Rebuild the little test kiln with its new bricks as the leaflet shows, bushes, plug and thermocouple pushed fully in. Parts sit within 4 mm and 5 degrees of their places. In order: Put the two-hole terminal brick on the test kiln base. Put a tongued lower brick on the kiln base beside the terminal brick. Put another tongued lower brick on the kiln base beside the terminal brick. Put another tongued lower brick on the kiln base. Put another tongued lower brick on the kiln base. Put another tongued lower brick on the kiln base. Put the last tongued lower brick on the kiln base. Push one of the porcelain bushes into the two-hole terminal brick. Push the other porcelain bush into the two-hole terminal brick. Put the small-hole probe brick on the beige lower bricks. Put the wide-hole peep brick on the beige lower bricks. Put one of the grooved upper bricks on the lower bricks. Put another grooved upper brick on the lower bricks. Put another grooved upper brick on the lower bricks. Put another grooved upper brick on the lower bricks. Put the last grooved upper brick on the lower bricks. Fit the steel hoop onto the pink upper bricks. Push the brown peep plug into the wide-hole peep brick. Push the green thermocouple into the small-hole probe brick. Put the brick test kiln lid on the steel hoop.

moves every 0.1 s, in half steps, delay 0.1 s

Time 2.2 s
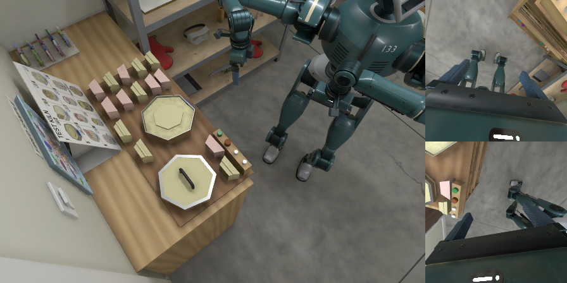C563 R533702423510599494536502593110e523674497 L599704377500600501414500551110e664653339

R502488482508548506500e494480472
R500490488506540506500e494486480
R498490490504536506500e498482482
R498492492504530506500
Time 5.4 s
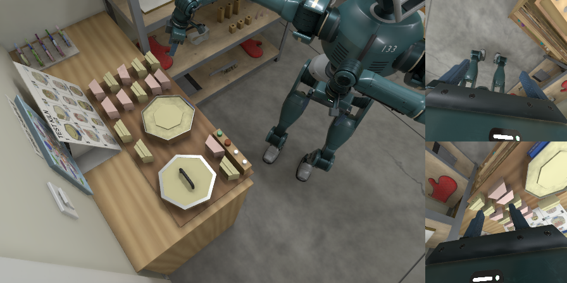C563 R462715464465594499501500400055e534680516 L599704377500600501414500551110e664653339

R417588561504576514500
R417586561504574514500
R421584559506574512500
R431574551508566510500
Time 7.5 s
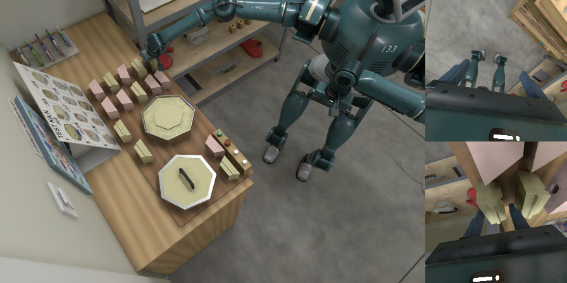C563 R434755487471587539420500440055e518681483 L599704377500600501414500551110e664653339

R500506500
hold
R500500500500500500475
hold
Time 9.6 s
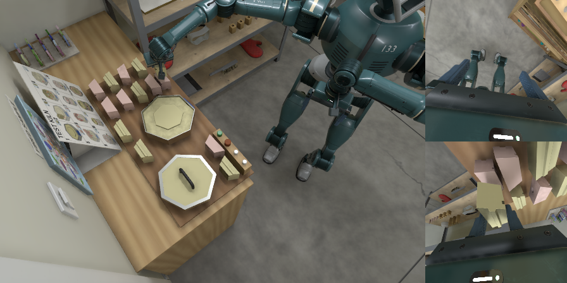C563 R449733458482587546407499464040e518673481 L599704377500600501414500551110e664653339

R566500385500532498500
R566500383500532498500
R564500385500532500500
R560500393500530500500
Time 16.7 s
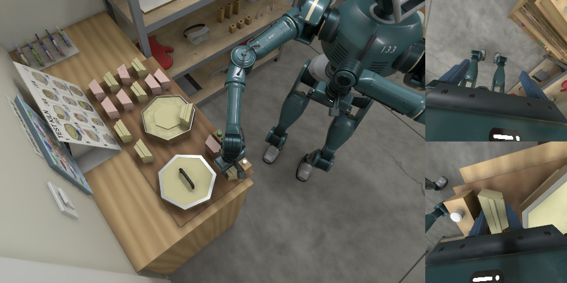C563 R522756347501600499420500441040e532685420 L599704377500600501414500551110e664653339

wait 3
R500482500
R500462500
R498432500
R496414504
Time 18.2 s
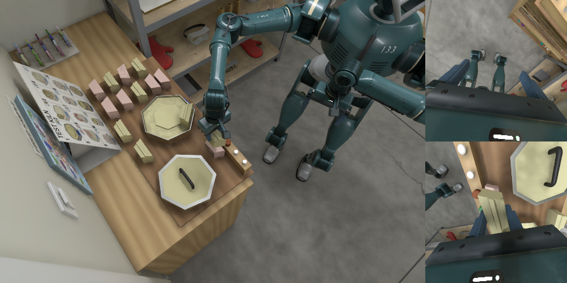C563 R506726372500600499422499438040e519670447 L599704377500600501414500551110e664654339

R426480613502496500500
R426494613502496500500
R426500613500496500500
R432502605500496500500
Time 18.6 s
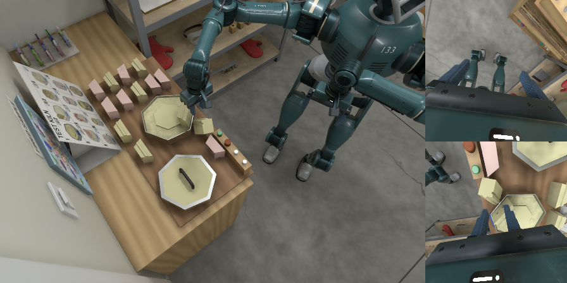C563 R491722397500600499424499435030e516670467 L599704377500600501414500551110e664654340

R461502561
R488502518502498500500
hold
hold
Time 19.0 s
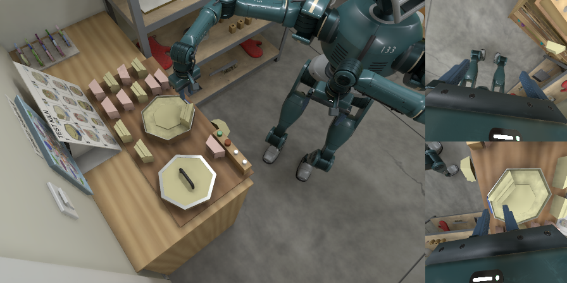C563 R482722411501600498425499434030e517672477 L599704377500600501414500551110e664654340

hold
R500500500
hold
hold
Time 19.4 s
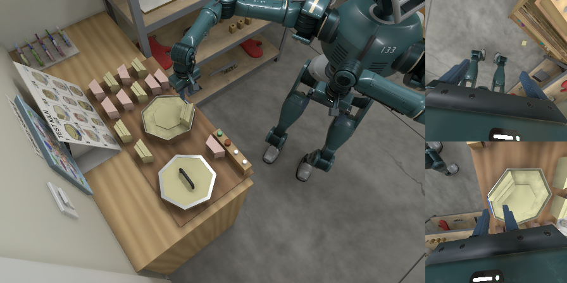C563 R482722411500600499425500433030e517672477 L599704377500600501414500551110e664654340

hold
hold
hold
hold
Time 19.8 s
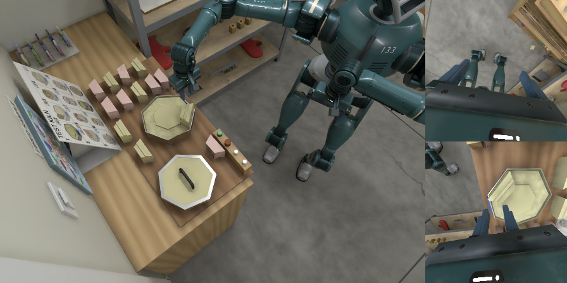C563 R482722411500600499425500433030e517672477 L599704377500600501414500551110e664654340

R516500500498496496540 L514500490
R536500501494492492540 L530500478
R568498503490484484540 L549500461
R598496502488478478540 L565500451
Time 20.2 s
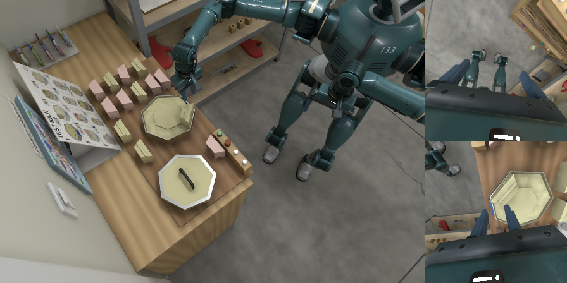C563 R487722411504600496428500430045e518672481 L603704373500600501414500551110e671655337

R622496504486472470536 L573500445
R638498506485468466500 L573500445
R642504510487468464500 L573500445
R636514512489470464500 L573500445e590508497
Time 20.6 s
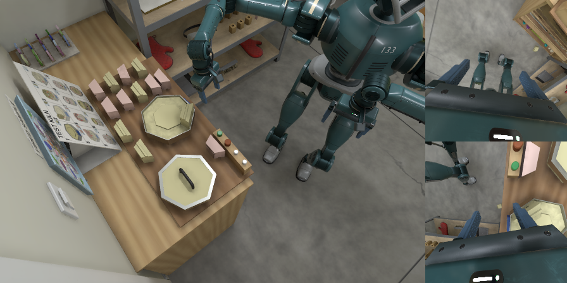C563 R509721411523597490443505418076e519674488 L616704363500600501414500551110e685657333

R614528512493480468500 L573500443
R588542513498492474500 L573498445
R576564513500508474500 L573500445
R572584515502522474500 L569500447
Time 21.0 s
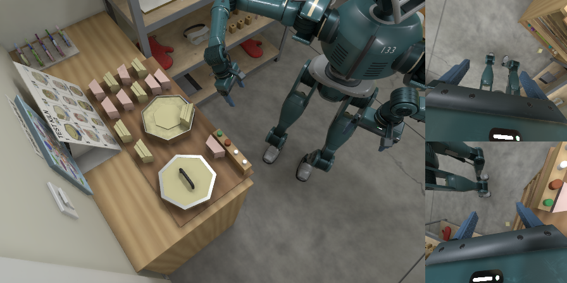C563 R533727413545589489457511410085e521676493 L632704351500600501414499551110e704660333

R568600517504528476500 L555500459
R566610519502526476500 L540500471
R566614519500526476500 L520500484
R562614517500526476500
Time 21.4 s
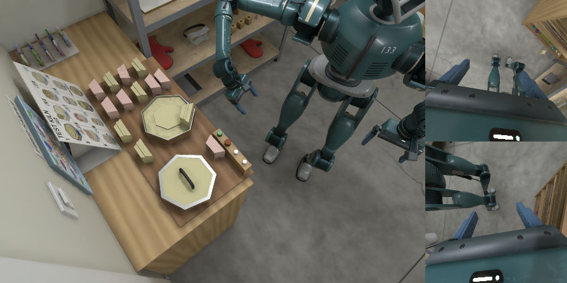C563 R548747416558580482445521419085e522679497 L644704342500600501414499551110e717663336

R562614517500526476500e492522478
R562616517498528478500e489528466
R562614517496528478500e491544458
R560616519496526478500e499568462
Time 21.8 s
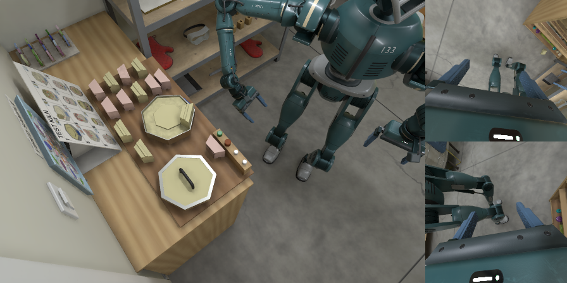C563 R562772419566568469435531430085e521684493 L645704341500600501414500551110e718663336

R556614521496526480500
R550608519494526480500
R534592521494526484500
R518576526496526492500
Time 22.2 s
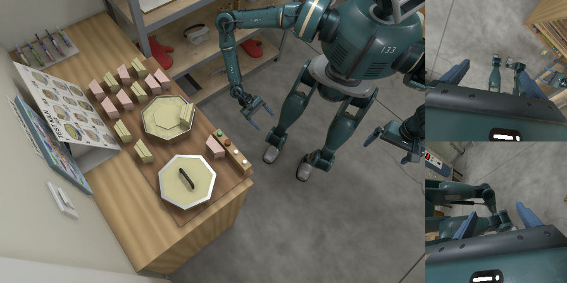C563 R574796423569556454429539442085e523701486 L645704341500600501414500551110e718663336

R495572532506534508500
R479576540518542522500
R463570551526542526500
R457560555526540524500
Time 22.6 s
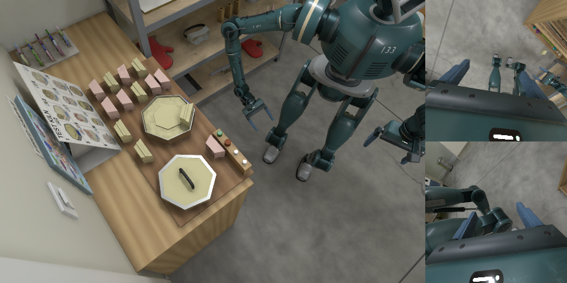C563 R573814431550563440413537467085e531712495 L645704341500600501414500551110e718663336

R451554555526540522500
R451554557528540520500
R451556557532542517500
R451556561532542515500
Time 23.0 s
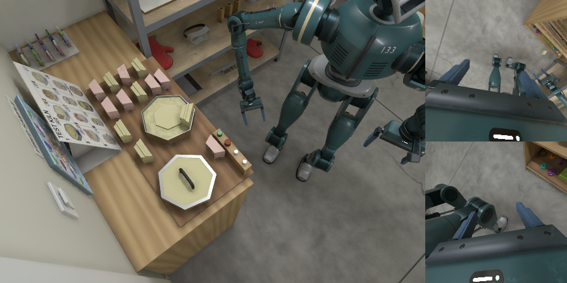C563 R564825442525578443404528496085e538714505 L645704341500600501414500551110e718663336

R443562573538548513500
R431572587546556513500
R433572593548558509500
R443562583544552505500
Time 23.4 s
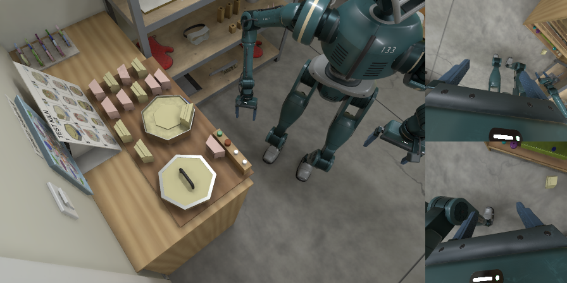C563 R551840461498595468410512542085e559724516 L645704341500600501414500551110e718663336

R459548561534540501500
R473532536522526500500
R484516516512514500500
R494506504
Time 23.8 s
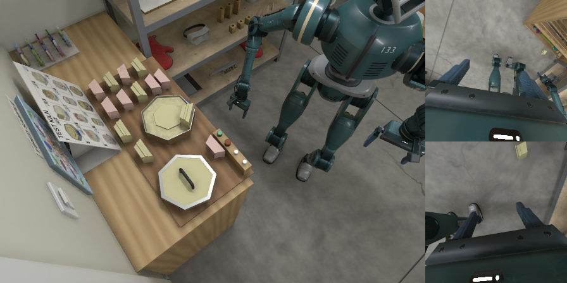C563 R543848472493599490423501564085e562729514 L645704341500600501414500551110e718663336

hold
hold
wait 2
R500500500 B500499501
B501496502
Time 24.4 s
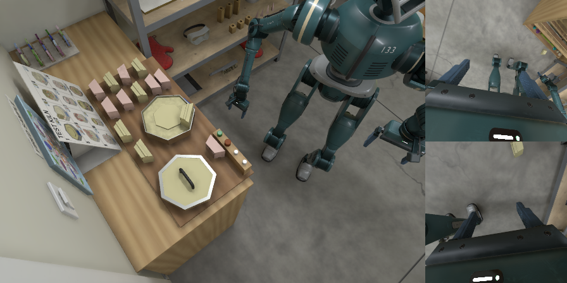C563 R543849473493599492425500566085e562730513 L645704341500600501414500551110e718663336

B502491505
B503485507
B504480510
B505476512
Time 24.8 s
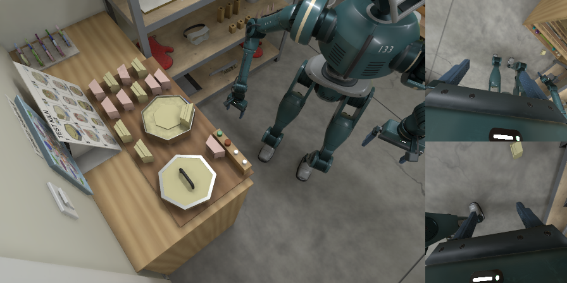C563 R539849473493599492424500565085e558730513 L643704342500600501413500550110e716663338

B505472513
B506469515
B507466517
B507464518
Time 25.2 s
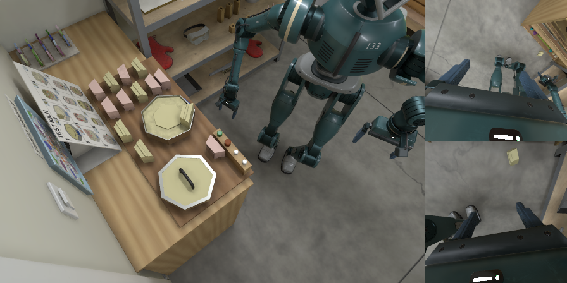C563 R527849472493599491422500562085e544730513 L636704346500600501411500546110e709663345

B507463518
B508463518
B508463518
B508463518
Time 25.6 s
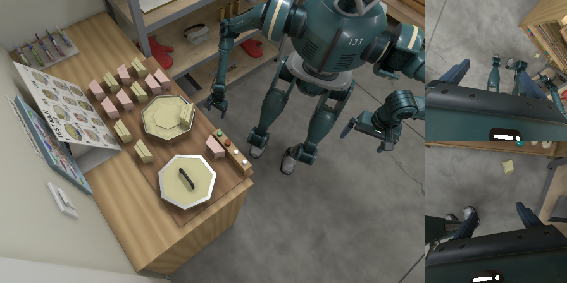C563 R511849471494599491418500558085e526730513 L626704351500600501409500541110e700663353

B507465518
B507467517
B506470515
B505473513
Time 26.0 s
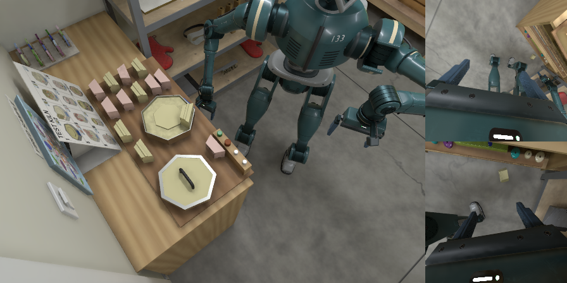C563 R495849468494599491415500553085e508730511 L616704354500600501407500537110e690663361

B504477511
B504481509
B503486507
B502491505
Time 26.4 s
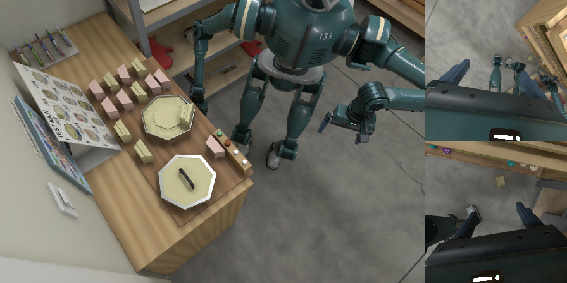C563 R485849466495599491414500550085e496730509 L610704357500600501406500533110e683663365

hold
hold
hold
R500502500 L500502500
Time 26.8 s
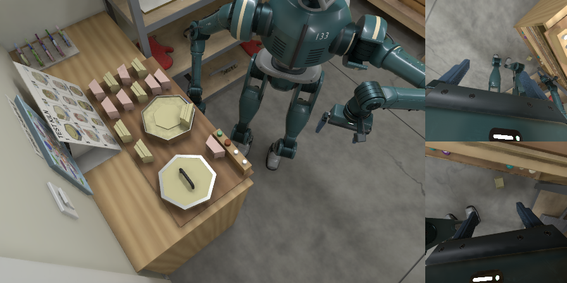C563 R482849466495599491413500550085e493730509 L609704357500600501405500533110e682663367

R500506500 L500506500
R500512500e500512500 L500512500e500512500
R500518500e498520502 L500520500e500522500
R500526500e498528502 L500526500e498528500
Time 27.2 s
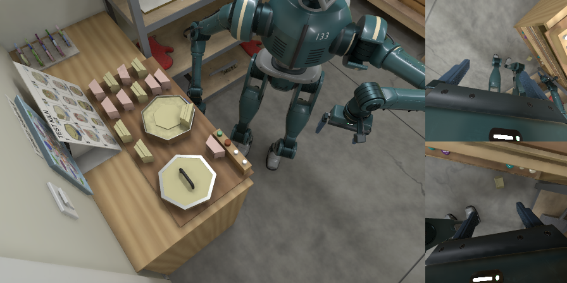C563 R483850466495599491413500550085e494731508 L609705357500600501405500533110e682664367

R500532500e500532502 L500530500e500532500
R500540500e500540500 L500538500e500538500
R500544500e500544498 L500544500e500544500
R500550500e502548496 L500552500e500546500
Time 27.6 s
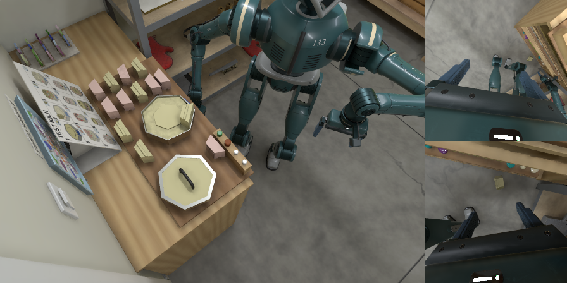C563 R483857466494599491413500550085e494738509 L609712357500600501405500533110e682671367

R500552498e504550494 L500552500e500546500
R500546498e502546496 L500546500e500544500
R500540500e500540500 L500540500e500542500
R500540502e500540502 L500540500e500540500
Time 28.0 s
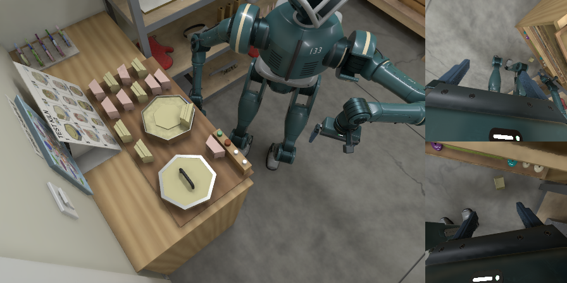C563 R483868466495599491413500550085e494748508 L609723357500600501405500533110e682681366

R498542500e500542500 L500542500e500542500
R500542500e500542500 L500542500e500542500
R500538498e498540500 L500538500e500540500
R500540500e500542500 L500540500e500542500
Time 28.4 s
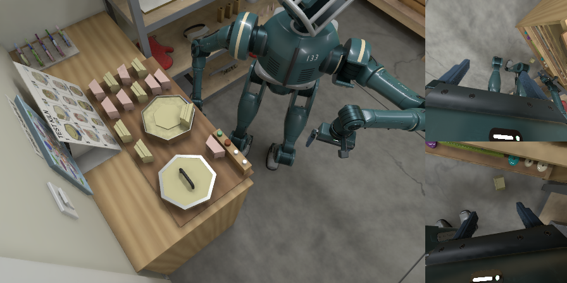C563 R483877466494599491413500550085e494757508 L609731357500600501405500533110e682690367

R500542500e500542500 L500540500e500542500
R500544500e500542500 L500544500e500542500
R500542500e500542500 L500544500e500542500
R500540500e500540502 L500540500e500540500
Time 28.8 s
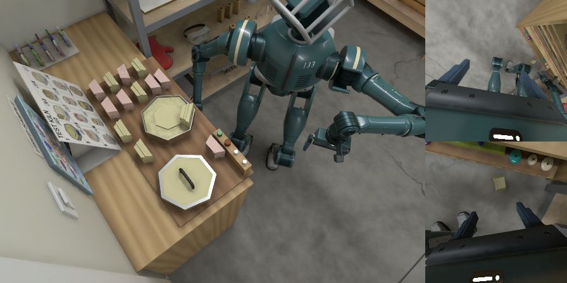C563 R483886466494599491413500550085e494766508 L609740357500600501405500533110e682699367

R500542500e500542500 L500542500e500542500
R500542500e500542500 L500542500e500542500
R500542500e500542500 L500542500e500542500
R500540500e500540502 L500540500e500542500
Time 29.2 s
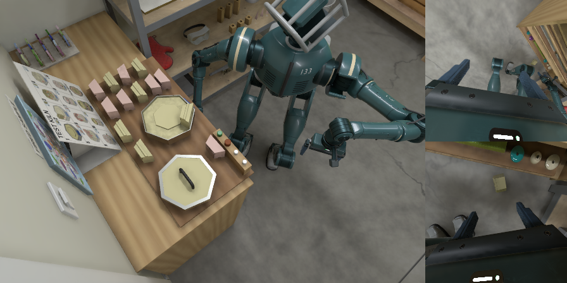C563 R483895466494599491413500550085e494775508 L609749357500600501405500533110e682708367

R500544500e500544500 L500544500e500544500
R500542500e500542500 L500542500e500544500
R500540500e500540500 L500540500e500540500
R500540500e500540500 L500540500e500538500
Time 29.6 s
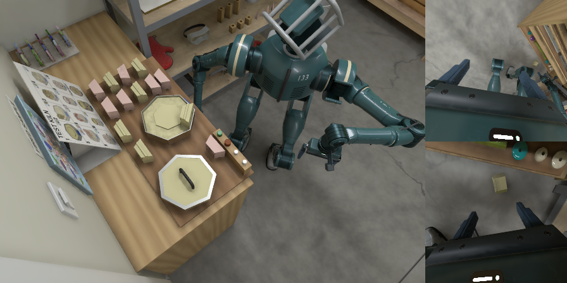C563 R483904466495599491413500550085e494784508 L609758357500600501405500533110e682717367

R500544500e500542498 L500544500e500542500
R500542500e500542500 L500542500e500542500
R500538500e498540502 L500538500e500540500
R500540500e498540502 L500540500e500542500
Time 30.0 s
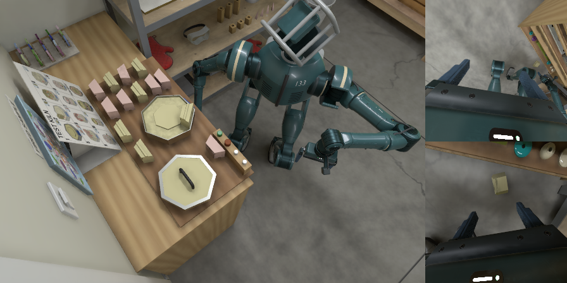C563 R483913466494599490413500550085e494793508 L609767357500600501405500533110e682726367

R500542500e500542500 L500542500e500544500
R500542500e500542500 L500542500e500542500
R500544500e502544500 L500544500e500542500
R500544500e500544500 L500544500e500542500
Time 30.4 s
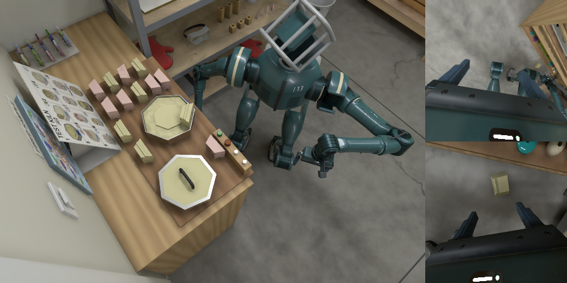C563 R483921466494599491413500550085e494802508 L609776357500600501405500533110e682735367

R500542500e500542500 L500542500e500542500
R500540500e500540500 L500540500e500542500
R500540500e500540500 L500540500e500540500
R500542500e500542500 L500542500e500540500
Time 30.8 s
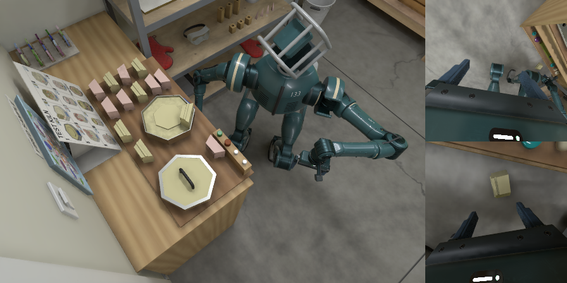C563 R483930466494599491413500550085e494811508 L609785357500600501405500533110e682744367

R500542500e500542500 L500542500e500542500
R500540500e500540502 L500540500e500542500
R500536500e498538504 L500536500e498540500
R500530500e494534508 L500530500e498538500
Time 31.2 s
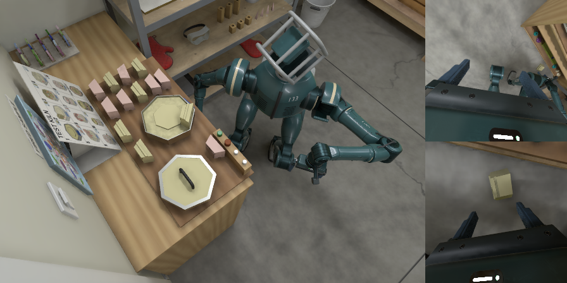C563 R483939466494599490413500550085e494820508 L609794357500600501405500533110e682753367

R498522500e496526506 L500522500e498528500
R500516500e500516502 L500516500e500516500
R500510502e502508498 L500510500e500508500
hold
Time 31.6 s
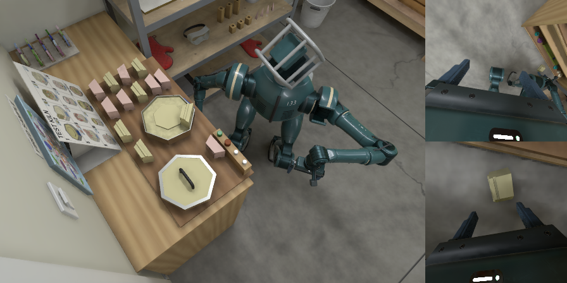C563 R482944466494599490413500550085e493825509 L609799357500600501405500533110e682759367

R500502500
hold
hold
hold
R490512494500500500495
